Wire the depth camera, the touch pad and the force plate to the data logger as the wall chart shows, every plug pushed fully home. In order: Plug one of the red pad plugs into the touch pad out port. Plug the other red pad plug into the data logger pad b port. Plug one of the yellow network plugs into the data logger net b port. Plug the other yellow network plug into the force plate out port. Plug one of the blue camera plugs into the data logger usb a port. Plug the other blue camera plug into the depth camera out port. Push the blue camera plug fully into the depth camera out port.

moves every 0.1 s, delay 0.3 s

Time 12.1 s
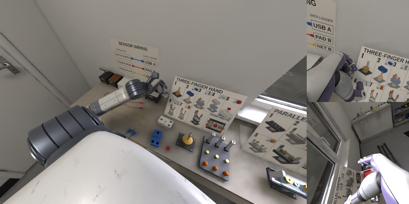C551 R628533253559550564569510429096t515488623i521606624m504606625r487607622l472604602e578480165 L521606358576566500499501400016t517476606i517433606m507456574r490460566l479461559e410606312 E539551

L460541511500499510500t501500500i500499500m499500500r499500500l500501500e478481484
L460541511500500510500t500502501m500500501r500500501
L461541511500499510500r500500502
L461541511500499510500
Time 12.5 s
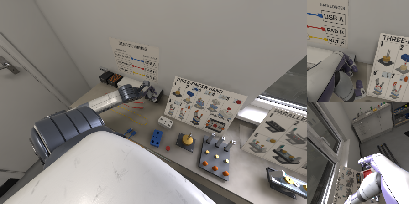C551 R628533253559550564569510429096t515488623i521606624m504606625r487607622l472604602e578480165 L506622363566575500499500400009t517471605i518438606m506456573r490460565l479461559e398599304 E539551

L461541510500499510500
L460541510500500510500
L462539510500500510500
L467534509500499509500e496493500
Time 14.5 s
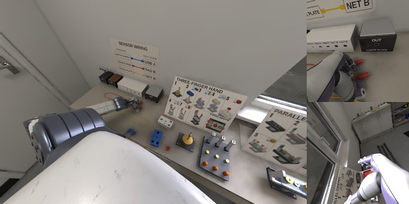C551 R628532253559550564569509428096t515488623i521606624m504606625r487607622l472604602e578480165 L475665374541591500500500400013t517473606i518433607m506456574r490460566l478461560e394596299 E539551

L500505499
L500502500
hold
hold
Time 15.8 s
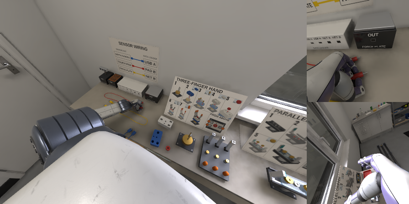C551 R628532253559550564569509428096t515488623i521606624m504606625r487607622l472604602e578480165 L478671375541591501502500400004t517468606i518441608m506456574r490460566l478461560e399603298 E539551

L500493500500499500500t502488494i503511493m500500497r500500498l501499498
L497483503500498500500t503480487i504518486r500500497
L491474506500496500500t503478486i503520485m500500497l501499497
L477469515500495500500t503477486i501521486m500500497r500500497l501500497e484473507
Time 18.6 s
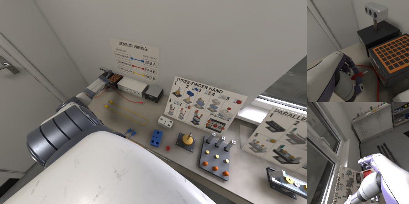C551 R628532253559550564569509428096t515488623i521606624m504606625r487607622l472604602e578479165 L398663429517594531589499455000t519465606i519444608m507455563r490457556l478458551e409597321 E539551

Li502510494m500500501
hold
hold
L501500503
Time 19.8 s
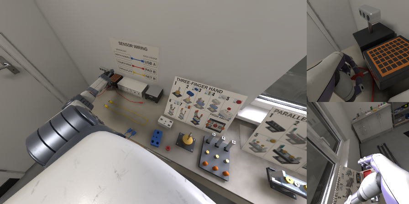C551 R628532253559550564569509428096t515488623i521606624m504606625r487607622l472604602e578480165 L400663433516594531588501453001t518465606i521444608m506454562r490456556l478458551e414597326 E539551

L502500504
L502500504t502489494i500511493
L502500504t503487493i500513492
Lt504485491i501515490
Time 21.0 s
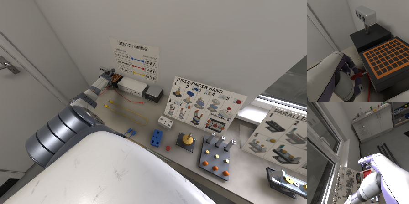C551 R628532253559550564569510428096t515488623i521606624m504606625r487607622l472604602e578480166 L401663435516594530588501453001t517465606i519444608m506454562r490456556l478458551e417597328 E539551

L497499494t504482489i504518488
Lt503486492i503514491m500500499r499500498l500499499
L499500499t502490495i502510494
Lr500500499
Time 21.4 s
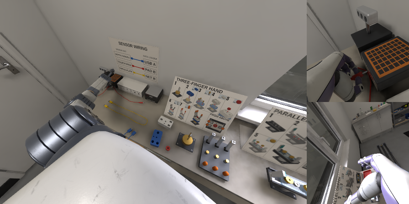C551 R628533253559550564569509428096t515488623i521606624m504606625r487607622l472604602e578480165 L400663434516594531588501453000t518465606i519444608m506454562r490456556l478458551e415597326 E539551

Lm500500501
L500500500500501501500
L500501501500504502500
L500502502500506502500r500500501l500501501
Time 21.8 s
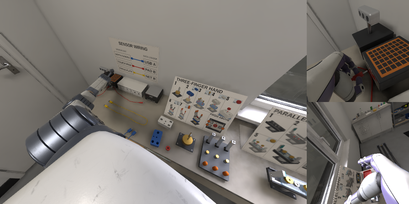C551 R628533253559550564569509428096t515488623i521606624m504606625r487607622l472604602e578480165 L400663433516594531588500453001t519465606i519444608m507454561r490457555l478457550e414597326 E539551

L501502504501505501500
L502500505
L503500505500501500500
L502500504
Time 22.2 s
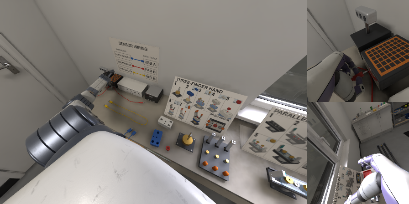C551 R628532253559550564569509428096t515488623i521606624m504606625r487607622l472604602e578480165 L400664434515594530586502448001t519465606i519444608m506454562r490457555l478458550e414597326 E539551

L502500503
L502500503
Lt500488494i502511493
Lt501486492i503513491
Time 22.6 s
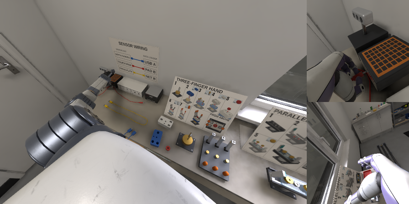C551 R628532253559550564569509428096t515488623i521606624m504606625r487607622l472604602e578480165 L400664435516594530585502447001t519465606i519444608m506454562r490457556l478458551e416597327 E539551

Lt501484491i502516489
Lt501482489i501519486
Lt503480488i504520486
L501499501499499501500t503478486i505522483
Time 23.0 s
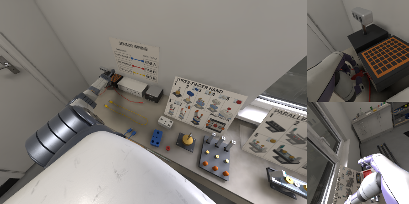C551 R628532253559550564569509428096t515488623i521606624m504606625r487607622l472604602e578480165 L401664436516594530585502447001t519465606i519444608m506454562r490457556l478458551e416597328 E539551

L501498501496497503500i505521484
L502498502494497503500
L504498504496498502500
L504499506
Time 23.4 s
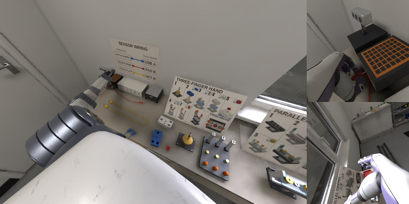C551 R628532253559550564569509428096t515488623i521606624m504606625r487607622l472604602e578480165 L401664436514595528586503448001t518465606i519444608m506454562r490457556l478458551e417597329 E539551

L505500508
L505500508
L505500509
L505501509
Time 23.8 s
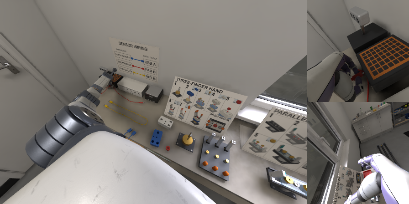C551 R628532253559550564569509428096t515488623i521606624m504606625r487607622l472604602e578480166 L401663437512596525587502450000t518464606i519444608m506454562r490457556l478458551e421596332 E539551

L505501509
hold
hold
hold
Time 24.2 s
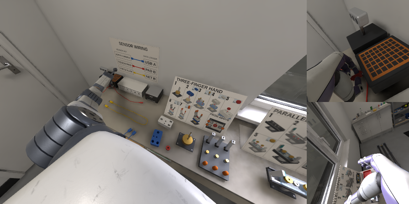C551 R628532253559550564569510428096t515488623i521606624m504606625r487607622l472604602e578480166 L402663438511596525587502450000t516464605i519444608m506454562r490457556l478458551e422596334 E539551

L503500503499499500500
L501499500498497501500
L502499501497497501500
L503500503
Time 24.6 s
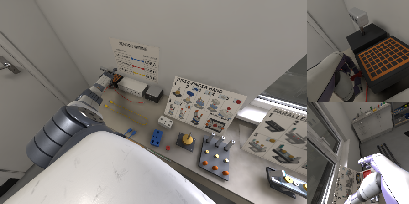C551 R628532253559550564569510428096t515488623i521606624m504606625r487607622l472604602e578480166 L402663439511596525587502450000t516464605i519444608m506454562r490457556l478458551e423596334 E539551

L505500506
L505500507
L505500508
L505501508
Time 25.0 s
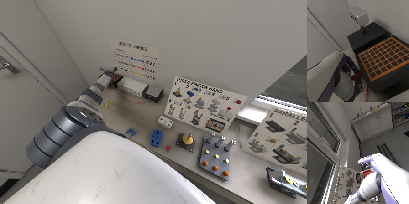C551 R628532253559550564569510428096t515488623i521606624m504606625r487607622l472604602e578480166 L402663438510597522588502453000t516464605i519444608m506454562r490457556l478458551e424596335 E539551

L505501507
hold
hold
hold
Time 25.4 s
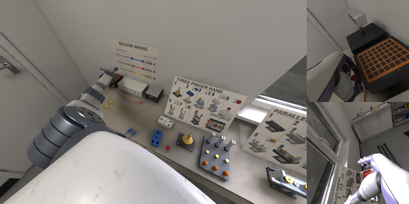C551 R628532253559550564569510428096t515488623i521606624m504606625r487607622l472604602e578480166 L402663439510597522588502453000t516464605i519444608m506454562r490457556l478458551e426595337 E539551

hold
L502501502
L500500499
L499500499
L500500499t503483490i504517489
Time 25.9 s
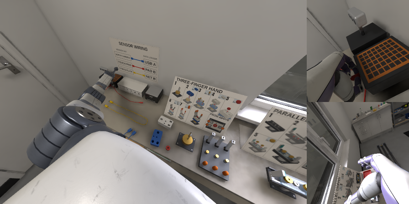C551 R628532253559550564569510428096t515488623i521606624m504606625r487607622l472604602e578480166 L402663439510597522588502453000t516464605i519444608m506454562r490457556l478458551e426595337 E539551

Lt500494497i501506497
Lt499501500i500499500
Lt499503500i499497500
Lt500505500i500496499
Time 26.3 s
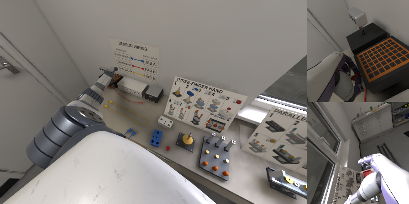C551 R628532253559550564569509428096t515488623i521606624m504606625r487607622l472604602e578480165 L402663438510597523588502453001t517465606i518444608m506454562r490457556l478458551e424596334 E539551

Lt500509501i499490499m500501505r500502504l501502504
Lt500508501m500501506r500501503l500501503
Lt500503500i499495500m500502508r500502507l501502506
Lt501499500m500501507r500501504
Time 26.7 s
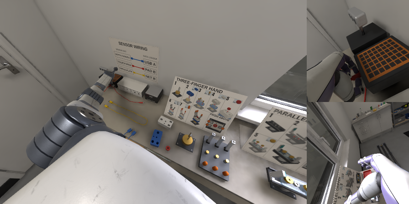C551 R628532253559550564569509428096t515488623i521606624m504606625r487607622l472604602e578480165 L402663438510597522588502453009t517470606i518438607m506455563r490457556l478459551e424596334 E539551

Lr500500504l500500503
Lm500500503r500500502l500500502
Lr500500502
hold
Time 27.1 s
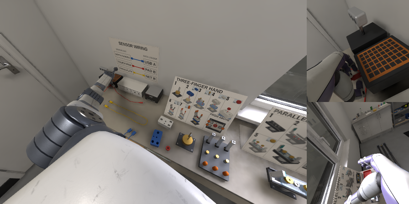C551 R628532253559550564569509428096t515488623i521606624m504606625r487607622l472604602e578480165 L402663438510597523588502453013t517473606i517433607m506457573r490459563l478461557e424596335 E539551

Lr500500502l501500501
L498494497r500501501
L496482493500501500500r500501501
L493473485500503500500l500500501
L491471475500506499500
L493473468500509498500e456497460
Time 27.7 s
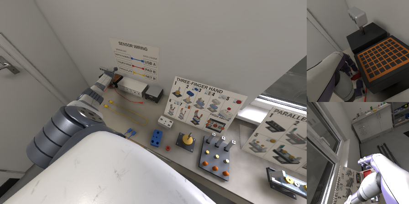C551 R628533253559550564569509428096t515488623i521606624m504606625r487607622l472604602e578480165 L402663437510597522588502453013t517472606i517433607m506457574r490459565l479461559e423596334 E539551

L509481467501513498500e466505458
L527490469501517497500t500501500e476509461
L541499473501520497500e482507468
L547502475501521497500e487506474
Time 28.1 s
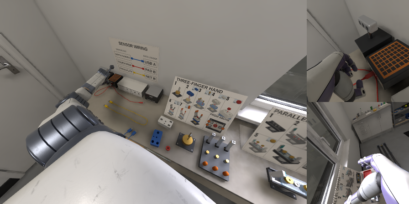C551 R628532253559550564569509429096t515488623i521606624m504606625r487607622l472604602e578480165 L399651428513597522584501446013t517472606i517433607m506457574r490460566l479461560e405594319 E539551

L549504476501521497500e489504478
L548503476501520496500
L547503476501520496500
L548503476501521496500
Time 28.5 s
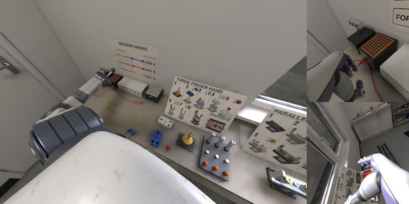C551 R628533253559550564569510428096t515488623i521606624m504606625r487607622l472604602e578480165 L412650419520596520570501429013t517473606i517433607m506457574r490460566l479461560e400596310 E539551

L548503477501521497500
L548503477501520497500e495496494
L548503477500520496500e495495497
L548504477500520496500e496495499
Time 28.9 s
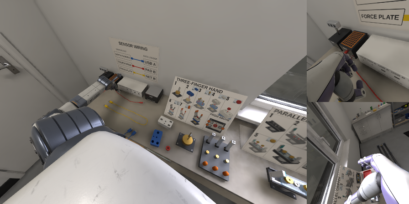C551 R628532253559550564569509428096t515488623i521606624m504606625r487607622l472604602e578480165 L431651409528595515549499413014t517473606i517433607m506457574r490460566l479461560e397597303 E539551

L547505476501521497500
L546507476501520497500
L540511477501519497500
L534514479501516497500
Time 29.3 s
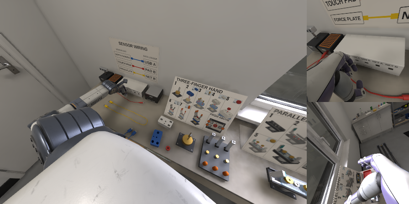C551 R628533253559550564569509428096t515488623i521606624m504606625r487607622l472604602e578479165 L452653399536593506521499402014t517473606i517433607m506457574r490460566l479461560e395596302 E539551

L524514483501512498500
L517511487500508498500
L509506493500505499500
L504503497
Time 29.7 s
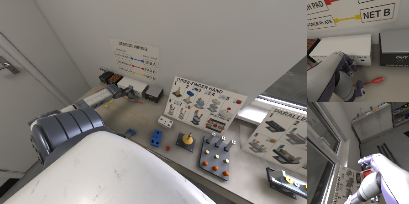C551 R628533253559550564569509428096t515488623i521606624m504606625r487607622l472604602e578479165 L466657390539592499497500400014t517473606i517433607m506457574r490460566l479461560e396597302 E539551

hold
hold
hold
L504506502
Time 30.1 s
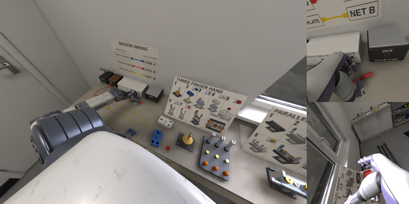C551 R628533253559550564569509428096t515488623i521606624m504606625r487607622l472604602e578479165 L470659387540592497492500400014t517473606i517433607m506457574r490460566l479461560e396597302 E539551

L509512503500499500500
L514519504500498499500
L516521504500498499500
L514522504500498500500
L510519503
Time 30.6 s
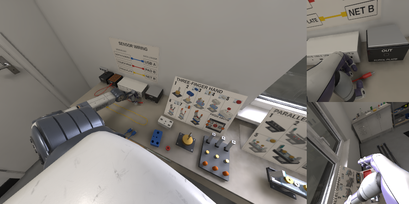C551 R628533253559550564569509428096t515488623i521606624m504606625r487607622l472604602e578480165 L472662388540592497492500400014t517473606i517433607m506457574r490460566l479461560e399601303 E539551

L506515501
L503511500
hold
hold
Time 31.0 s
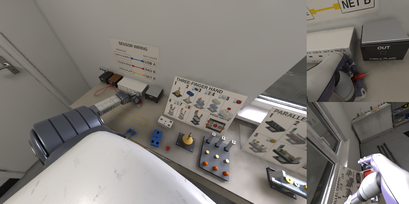C551 R628533253559550564569509428096t515488623i521606624m504606625r487607622l472604602e578479165 L477670389540591498494500400014t517473606i517433607m506457574r490460566l479461560e405607303 E539551

hold
hold
hold
L500501500500498500500t500495500i501505500
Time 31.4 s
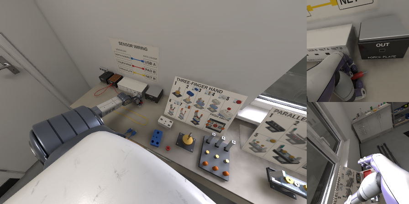C551 R628533253559550564569509428096t515488623i521606624m504606625r487607622l472604602e578479165 L477671389540591498494500400014t518473606i517433607m506457574r490460566l479461560e406608303 E539551

L500500500500496500500
hold
Li500505500
Lt500499500
